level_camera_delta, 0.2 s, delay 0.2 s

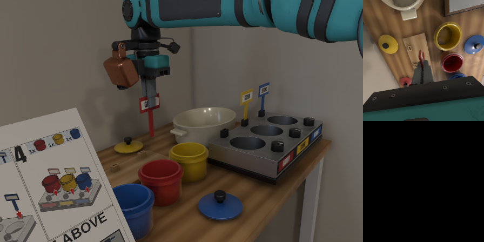R -90 185 724, -1 100 1, 77 1 -64, 3. Camera 380, -1 31 95, 100 4 0

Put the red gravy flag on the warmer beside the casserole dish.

R615488526501501500497
